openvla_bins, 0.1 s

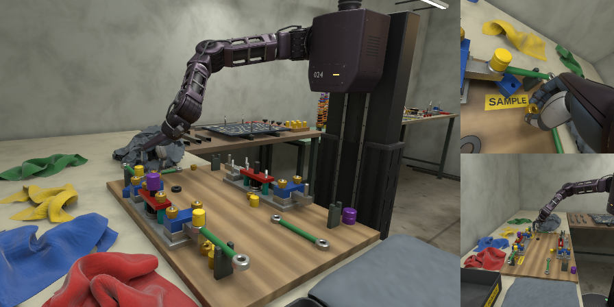R -219 49 825, -3 97 25, -100 -5 7, 14, tips 14 24 104, 20 50 106, 5 51 106, -8 33 52, -17 33 47. Base. Camera 319, 3 -97 -25

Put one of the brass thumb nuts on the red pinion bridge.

142 125 124 130 98 121 0 128 128 128 128 127 127 128 128 128 128 128 127 128 128 127 128 128 128
